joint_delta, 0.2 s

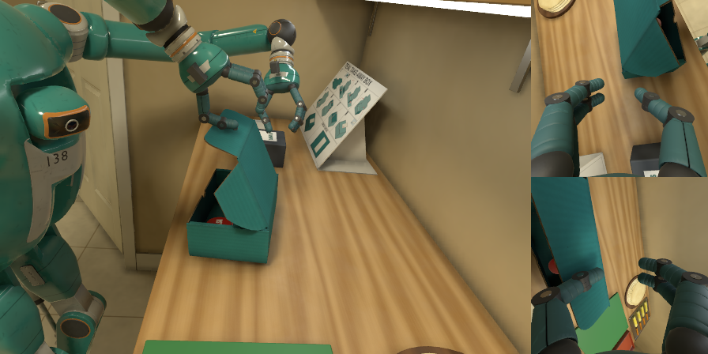R joints 126 47 -92 119 -112 73 -69, 486 -3 258, 70 8 -70, 71 -11 70, 45, tips 0 -29 136, 12 33 139, -12 33 139. L joints 73 60 -41 79 -74 82 -165, 560 190 184, 10 -58 -81, -94 22 -27, 42, tips 0 30 146, 12 -29 147, -12 -29 147. Torso joints 479. Base. Camera 516 -632 466, 2 89 -46, 99 3 11

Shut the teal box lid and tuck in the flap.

R491496498496509497495478t500513495i500487495m500487495 L500500500500500500500501t500500500i500500500m500500500 B500500500
